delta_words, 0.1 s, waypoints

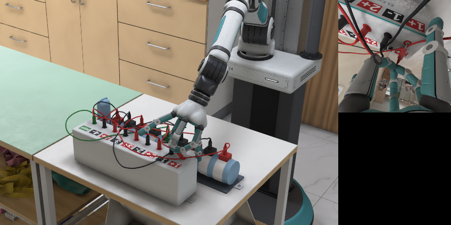R 23 840 1372, -43 80 -42, 36 -27 -89, 0, tips 0 -8 136, 103 -34 138, 5 6 136, -6 5 136, -99 -32 140. Base. Camera 1006, 1 46 89, 100 -1 0

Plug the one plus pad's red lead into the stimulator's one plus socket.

R down 1 open 1t500507495i501500499m496495496r505496496l501500500 B500500500
